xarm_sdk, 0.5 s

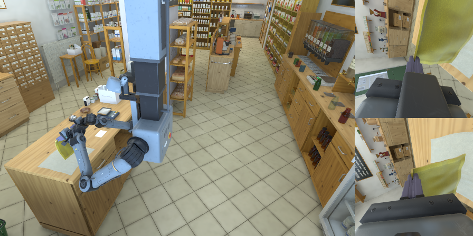R 681 -79 1147, 87 -1 -49, -49 0 -87, 3. L 681 69 1147, 87 -1 -49, -49 0 -87, 3. Base. Camera -356 983 2050, 17 -83 -54, -98 -22 2
right.set_servo_cartesian([680.5, -78.6, 1146.5, -119.4, -0.1, -90.4])
right.set_gripper_position(23)
left.set_servo_cartesian([681.0, 68.8, 1147.3, -119.4, -0.1, -90.3])
left.set_gripper_position(23)
base.move(0.0, 0.0, 0.0)

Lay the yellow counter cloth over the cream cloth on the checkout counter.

right.set_servo_cartesian([793.4, -80.8, 1115.3, -117.4, -0.1, -91.0])
right.set_gripper_position(4)
left.set_servo_cartesian([795.2, 65.6, 1115.6, -117.4, -0.5, -91.3])
left.set_gripper_position(0)
base.move(0.0, -0.2, 0.0)
